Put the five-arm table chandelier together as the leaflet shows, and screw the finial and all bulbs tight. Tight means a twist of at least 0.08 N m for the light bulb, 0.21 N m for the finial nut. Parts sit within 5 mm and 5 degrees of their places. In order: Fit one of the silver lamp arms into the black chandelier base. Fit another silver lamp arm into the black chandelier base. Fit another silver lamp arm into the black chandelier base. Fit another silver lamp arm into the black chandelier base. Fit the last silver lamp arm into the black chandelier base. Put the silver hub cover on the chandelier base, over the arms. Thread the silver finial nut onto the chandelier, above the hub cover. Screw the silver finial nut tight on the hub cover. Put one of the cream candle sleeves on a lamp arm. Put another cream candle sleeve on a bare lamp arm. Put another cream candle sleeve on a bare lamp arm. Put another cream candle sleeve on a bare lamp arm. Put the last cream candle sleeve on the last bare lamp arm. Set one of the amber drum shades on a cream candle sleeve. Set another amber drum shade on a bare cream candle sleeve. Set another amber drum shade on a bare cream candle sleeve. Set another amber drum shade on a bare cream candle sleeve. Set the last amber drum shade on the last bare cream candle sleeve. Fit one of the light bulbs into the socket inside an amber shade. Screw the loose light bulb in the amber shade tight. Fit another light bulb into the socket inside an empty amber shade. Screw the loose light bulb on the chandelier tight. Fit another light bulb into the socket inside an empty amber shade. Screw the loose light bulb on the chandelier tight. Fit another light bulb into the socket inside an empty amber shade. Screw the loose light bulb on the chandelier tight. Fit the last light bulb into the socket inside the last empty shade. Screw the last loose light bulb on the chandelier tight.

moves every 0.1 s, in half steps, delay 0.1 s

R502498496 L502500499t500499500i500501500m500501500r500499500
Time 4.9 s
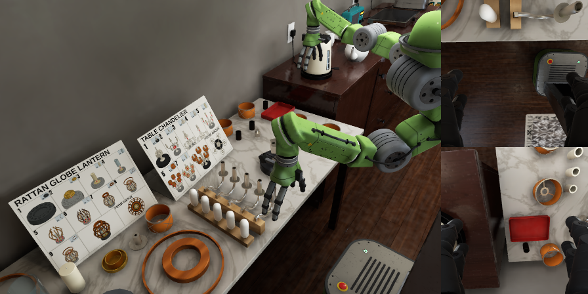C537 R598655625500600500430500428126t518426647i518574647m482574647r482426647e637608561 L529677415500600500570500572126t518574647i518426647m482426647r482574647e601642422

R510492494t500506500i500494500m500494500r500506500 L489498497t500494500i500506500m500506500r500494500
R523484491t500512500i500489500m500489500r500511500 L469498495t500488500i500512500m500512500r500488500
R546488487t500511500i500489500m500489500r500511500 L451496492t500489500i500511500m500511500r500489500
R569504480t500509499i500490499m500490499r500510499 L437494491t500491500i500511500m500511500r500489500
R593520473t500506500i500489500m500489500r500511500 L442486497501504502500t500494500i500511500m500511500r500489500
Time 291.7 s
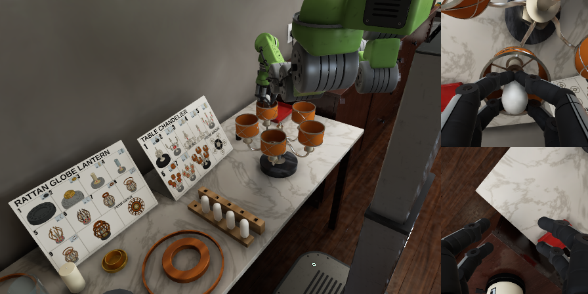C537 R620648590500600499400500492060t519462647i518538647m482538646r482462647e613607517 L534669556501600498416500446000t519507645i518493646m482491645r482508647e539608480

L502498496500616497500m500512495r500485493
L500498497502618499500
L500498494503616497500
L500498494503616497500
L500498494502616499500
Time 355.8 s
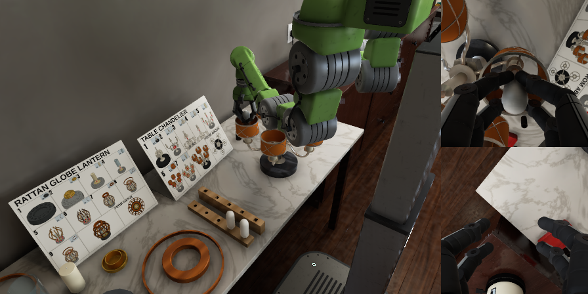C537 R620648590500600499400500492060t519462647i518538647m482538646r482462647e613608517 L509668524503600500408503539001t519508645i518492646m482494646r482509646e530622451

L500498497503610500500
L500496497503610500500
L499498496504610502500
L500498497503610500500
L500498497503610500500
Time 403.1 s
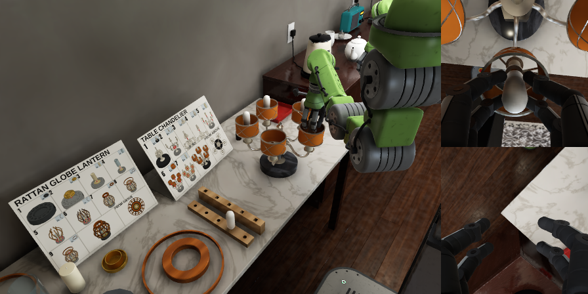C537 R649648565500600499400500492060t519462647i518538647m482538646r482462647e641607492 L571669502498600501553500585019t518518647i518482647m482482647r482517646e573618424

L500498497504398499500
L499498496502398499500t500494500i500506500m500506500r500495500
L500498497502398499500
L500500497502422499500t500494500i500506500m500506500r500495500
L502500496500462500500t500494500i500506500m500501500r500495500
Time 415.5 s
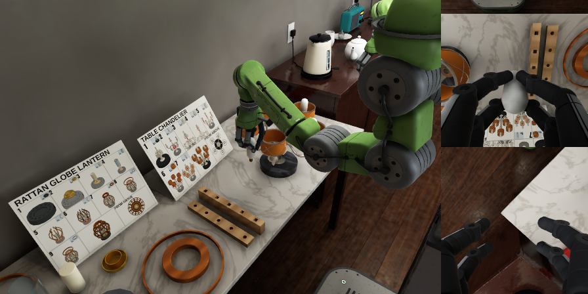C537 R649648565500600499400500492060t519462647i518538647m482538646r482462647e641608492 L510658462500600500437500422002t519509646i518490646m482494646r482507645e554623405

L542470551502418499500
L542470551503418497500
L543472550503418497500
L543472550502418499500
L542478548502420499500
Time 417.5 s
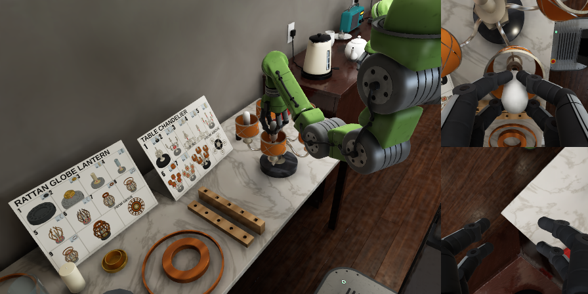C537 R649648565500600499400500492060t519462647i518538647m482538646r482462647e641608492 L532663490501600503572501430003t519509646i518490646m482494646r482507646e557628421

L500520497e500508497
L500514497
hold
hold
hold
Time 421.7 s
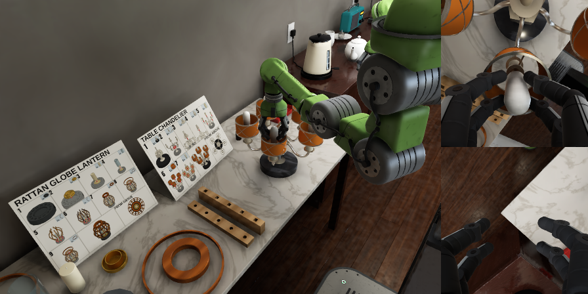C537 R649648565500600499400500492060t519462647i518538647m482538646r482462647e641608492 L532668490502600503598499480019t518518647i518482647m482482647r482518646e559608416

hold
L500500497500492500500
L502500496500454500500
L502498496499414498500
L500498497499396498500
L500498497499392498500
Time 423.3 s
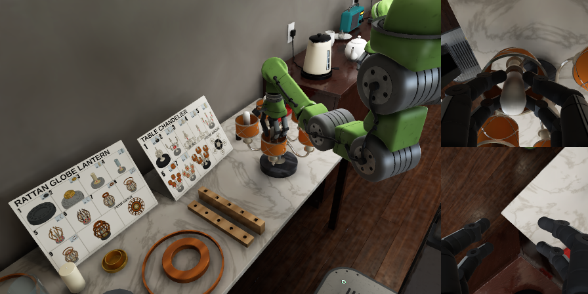C537 R649648565500600499400500492060t519462647i518538647m482538646r482462647e641608492 L532668490501600502444499583019t518517647i518482647m482483647r482518646e559619418

L500498497499392498500
L500498497499390498500
L502500496500390497500
L500500497500390497500
L500500497499390498500
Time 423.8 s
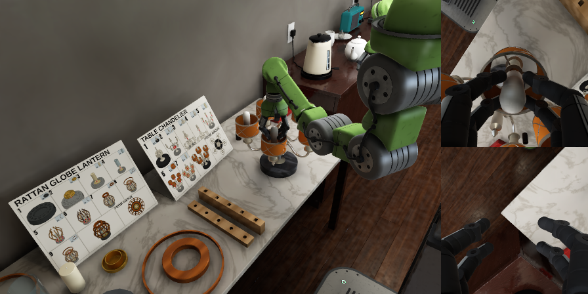C537 R649648565500600499400500492060t519462647i518538647m482538646r482462647e641608492 L532668490501600502400501495019t518517647i518482647m482483647r482518646e558624419

L500498497499390498500
L500498497500390497500
L500498497500392497500
L500498497500392497500
L500500497500390497500
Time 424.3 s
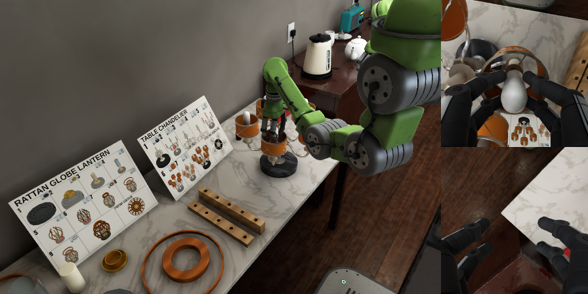C537 R649648565500600499400500492060t519462647i518538647m482538646r482462647e641608492 L532668490500600502452502412019t518517647i518482647m482483647r482518646e558628420

L500500497500390497500
L500498497500390497500t500497500i500503500m500503500r500498500e498502504
L500498497500390497500t500494500i500505500m500505500r500495500
L500498494499398498500i500505500m500505500
L500498494499436498500t500500499i500505500m500505500r500495500
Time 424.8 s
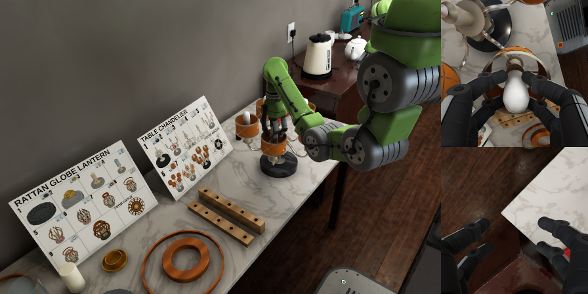C537 R649648565500600499400500492060t519462647i518538647m482538646r482462647e641608492 L532668491501600502550502413014t518515647i518484647m482485647r482516646e557631421

L500498497500476500500i500505500m500505500r500495500
Li500501500m500505500r500495500
Lm500506500r500499500
L500500497502510499500m500506500
L500500497500546500500t500498500i500505498m500504498r500495498
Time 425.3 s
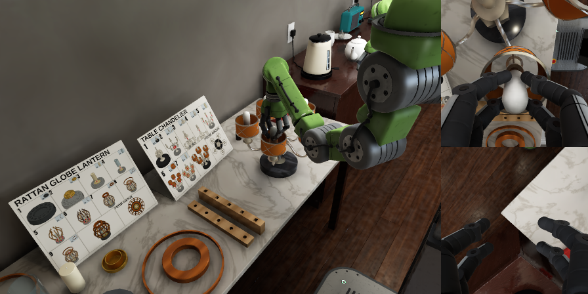C537 R649648565500600499400500492060t519462647i518538647m482538646r482462647e641608492 L532668490500600502573501432011t518515646i518488647m482491647r482511647e557632421

L500500497501586502500t500495498i500511496m500508495r500489496
L503498497501606502500t500492497i500514494m500509494r500487494
L502498496500610503500t500491496i500514494m500510495r500489495
L500498497501610504500t500492497m500510495r500489495
L499498496501610502500
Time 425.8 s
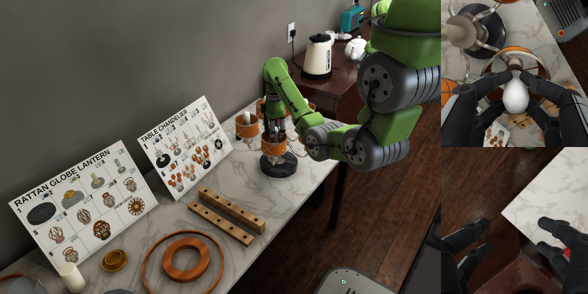C537 R649648565500600499400500492060t519462647i518538647m482538646r482462647e641608492 L532668490501600502508502400007t518513646i518490646m482495645r482507645e558630420

L500498494501610502500
L499498496501610502500
L499498496500610503500
L499498496501610504500
L499496496503610503500
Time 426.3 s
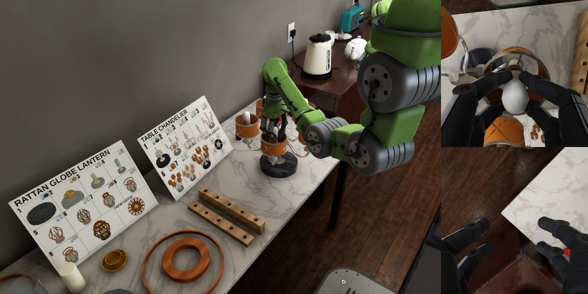C537 R649648565500600499400500492060t519462647i518538647m482538646r482462647e641608492 L532668490501600502419502442006t518512645i518490646m482495645r482507645e558626419

L499498496501610502500
L499498496500610503500
L499498496500610503500
L499498496500608503500
L499498496503610503500
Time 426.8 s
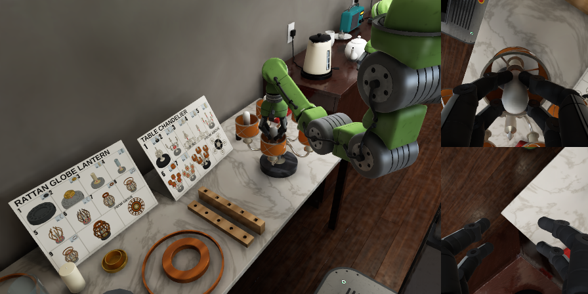C537 R649648565500600499400500492060t519462647i518538647m482538646r482462647e641608492 L532669490501600502408500539006t518512645i518490646m482495645r482507645e558622418

L500496497503610503500
L499498496501610502500
L500498497501610502500
L500498497500610503500
L502498496500610503500
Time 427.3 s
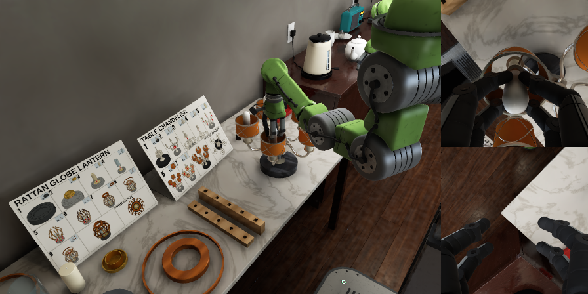C537 R649648565500600499400500492060t519462647i518538647m482538646r482462647e641608492 L532669490501600502485498599006t519512645i518490646m482495645r482507645e559618418

L502498496501610502500
L500498497501610502500
L500498497503610503500
L500498497501610502500
L502500496501610502500
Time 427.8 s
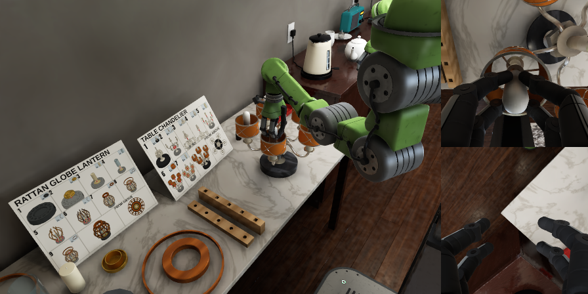C537 R649648565500600499400500492060t519462647i518538647m482538646r482462647e641608492 L532668490500600502577499564006t519512645i518490646m482495645r482507645e559614417

L500498497501610502500t500495498i501513495r500488495
L500498497501602502500t500496498i501510496m500508496r500491496
L500498497501564502500t500499500i500503499m500503499r500497499
Lt500501500i500499500m500499500r500501500
L500498497500504500500i500499500r500501500
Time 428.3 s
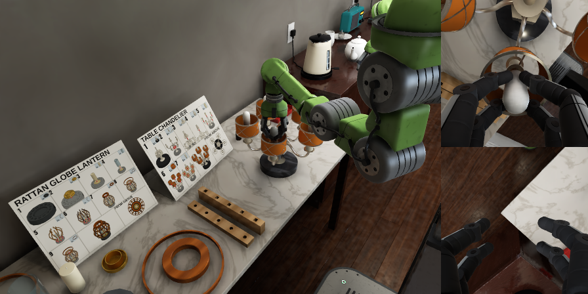C537 R649648565500600499400500492060t519462647i518538647m482538646r482462647e641608492 L532669490501600502598500482007t519513646i518490646m482495645r482507646e559610416

Lt500502500i500498500m500498500r500502500
Lt500502500i500498500m500497500r500503500
Lt500504500i500497500m500496500r500504500
Lt500502500i500497499m500496500r500504500
Lt499500500m500496500r500502500
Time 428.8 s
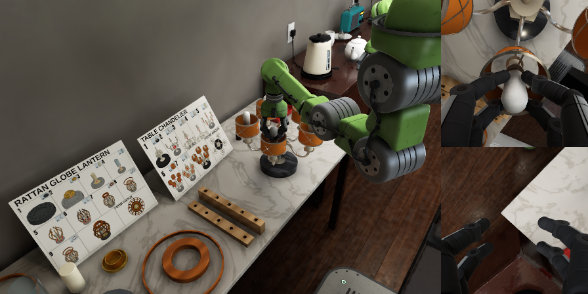C537 R649648565500600499400500492060t519462647i518538647m482538646r482462647e641608492 L532668490501600502598500480014t519516646i518486647m482492645r482511646e559610416

Lt500498500
Lt500498500
Li500501500
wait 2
L500500497500454500500m500501500
L500500497499408498500
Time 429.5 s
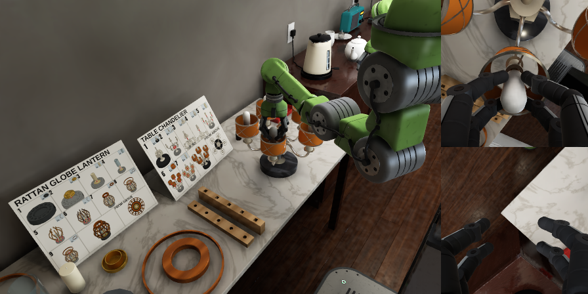C537 R649648565500600499400500492060t519462647i518538647m482538646r482462647e641608492 L532668490501600502598500480014t519515646i518485646m482488645r482513646e559610416

L500498497500392497500
L500498497500392497500t500501500i500498500m500496500r500503500
L502500496500390497500
L500498497499390498500
L502498496499390498500t500501501i500499501m500497501r500502501
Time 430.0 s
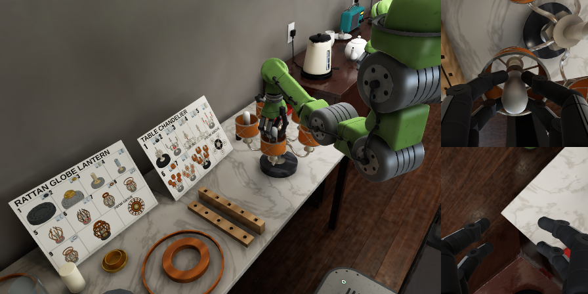C537 R649648565500600499400500492060t519462647i518538647m482538646r482462647e641608492 L532669490501600502574498567016t519516646i518484646m482486645r482515646e559615417

L500498497500390497500r500502501
L500500497500390497500
L500498497499390498500t500501500e498512504
L502498496499390498500
L500498497500390497500
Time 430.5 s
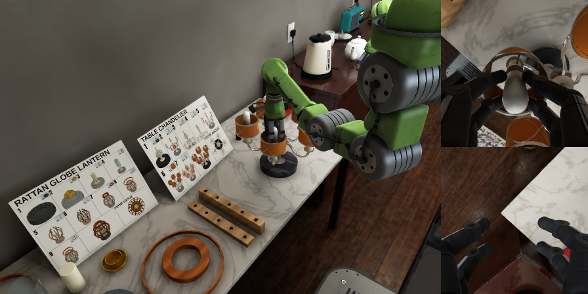C537 R649648565500600499400500492060t519462647i518538647m482538646r482462647e641608492 L532668490501600502481498598018t519517647i518483647m482483646r482517647e559619418

L500500497500390497500
L500500497499390498500
L500498497499392498500
L500498497500390497500
L500500497500390497500
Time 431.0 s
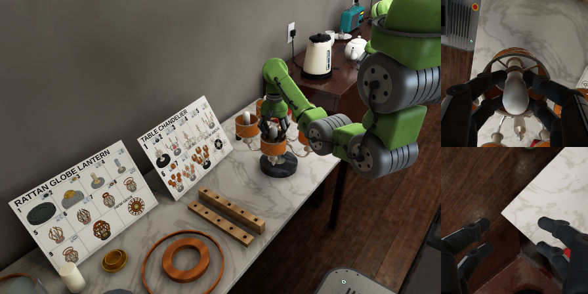C537 R649648565500600499400500492060t519462647i518538647m482538646r482462647e641608492 L532668490500600502406500535019t519518647i518483647m482483646r482517647e558624419

L500500497500390497500
L500498497500392497500
L500498497500390497500
L500498497499390498500
L500500497499392498500
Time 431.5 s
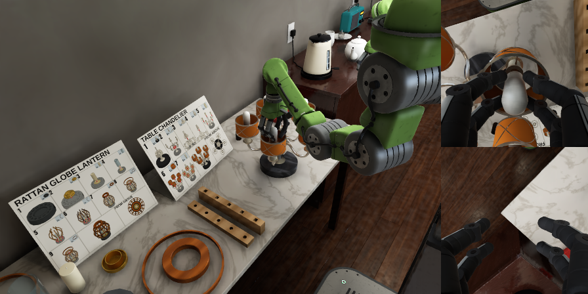C537 R649648565500600499400500492060t519462647i518538647m482538646r482462647e641608492 L532668490500600502421502438019t519518647i518483647m482483646r482517647e558628420

L500498497500390497500
L500498497500390497500e497508505
L500498497500390497500e497502503
L502500496500390497500t500497500i500503500m500502501r500497500
L502498496500390497500t500495500i500506500m500504501r500495500
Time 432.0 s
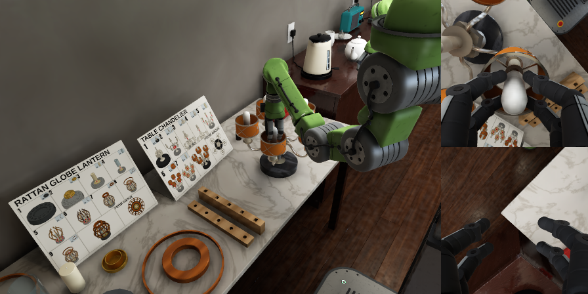C537 R649648565500600499400500492060t519462647i518538647m482538646r482462647e641608492 L532668490500600502512502401019t519518647i518483647m482483646r482517647e558631421

L500498497500398497500t500495500m500505500r500495500
L500498497500436500500t500495500i500506500m500506500r500495500
L500498497500478500500t500495500i500506500m500506500r500495500
Lt500495500i500506500m500501500r500499500
Lt499500500i500507499m500500499
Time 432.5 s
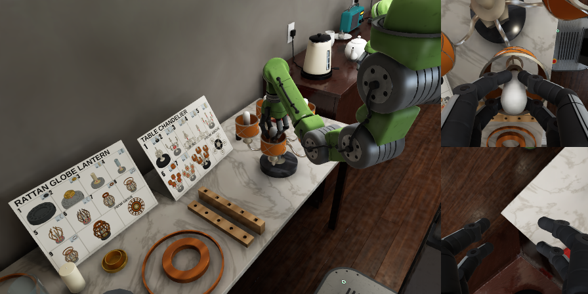C537 R649648565500600499400500492060t519462647i518538647m482538646r482462647e641608492 L532668490500600502573501431005t519511647i518489647m482488648r482512647e557633421

L499500496500508500500t500497498i500506497m500508497r500492497
L499500496500546500500t500493497i500510495m500513495r500488495
L500498497501586502500t500493497
L502498496501606502500i500510495
L502498496500610503500t499494497i500511494m500512495r500488495
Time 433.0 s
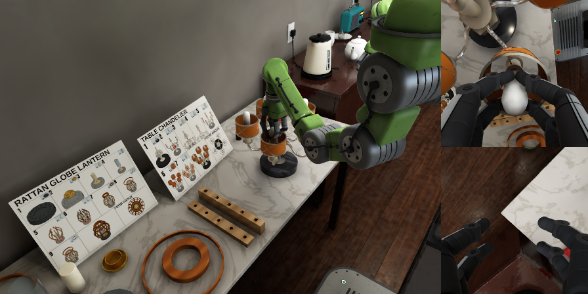C537 R649648565500600499400500492060t519462647i518538647m482538646r482462647e641608492 L532669490501600502547501412000t519508646i518492647m482491646r482509646e557632421

L499498496501610504500t499493497i500513494m500513495r500487495
L500498497501610502500t499492497i500513494m500514494r500487494
L500498497501610502500m500513494
L500498497501610502500
L500498494500610503500
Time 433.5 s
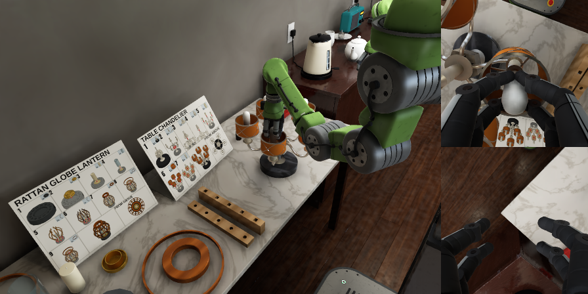C537 R649648565500600499400500492060t519462647i518538647m482538646r482462647e641608492 L532669491501600502449502414000t519507646i518493646m482492646r482508646e558629420

L500498497500608503500
L500498497501610502500
L500498497501610502500
L499498496503610503500
L502498496503610503500
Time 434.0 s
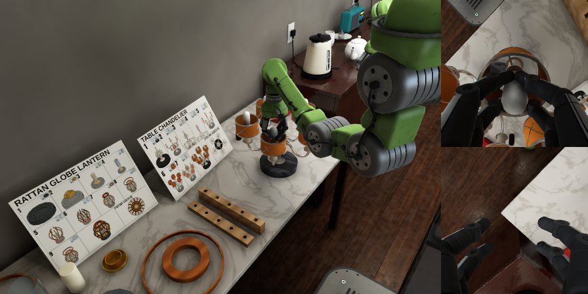C537 R649648565500600499400500492060t519462647i518538647m482538646r482462647e641608492 L532669490501600502400501499000t519507646i518493646m482492646r482508646e558625419

L500498497500610503500
L500498497500608503500
L500498497501610502500
L502498496501610502500
L502498496501610504500
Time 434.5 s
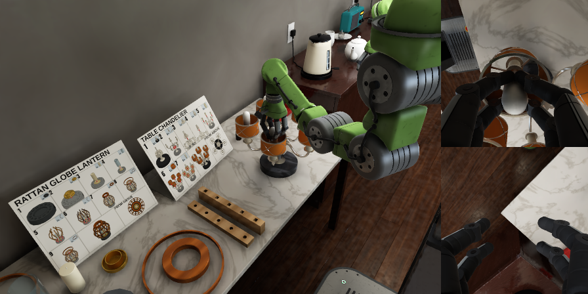C537 R649648565500600499400500492060t519462647i518538647m482538646r482462647e641608492 L532669490501600502447499585000t519507646i518493646m482492646r482508646e558621418

L500498497503610503500
L500498497501610502500
L500500497501610502500
L500500497500610503500
L502498496500610503500
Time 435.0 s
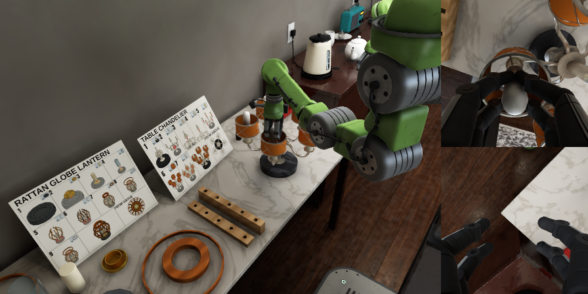C537 R649648565500600499400500492060t519462647i518538647m482538646r482462647e641608492 L532669490501600502545498589000t519507646i518493646m482492646r482508646e559617417

L500498497501610502500
L499498496501610502500
L499498496501610502500
L500498497501602502500t499493496
L502498496501564502500t499497498i500507496m500507496r500493496
